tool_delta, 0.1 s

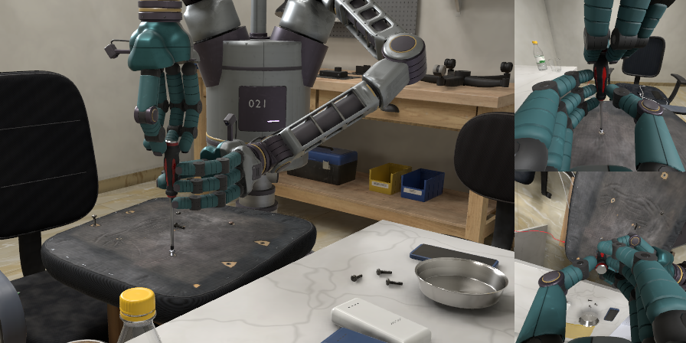R -185 248 1229, 1 100 0, 31 0 95, 20, tips 0 -22 231, 37 6 232, 0 26 235, -37 18 234. L -161 341 1238, -60 1 -80, -80 0 60, 18, tips 0 26 232, 37 -26 234, 0 -21 235, -37 -15 234. Camera 461, 0 25 97, 100 -1 0

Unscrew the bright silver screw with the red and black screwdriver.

R497497503501500464485t500509497i500500500m500491497r500494498 L500501501499500500485t500495498i500503499m500503499r500502499
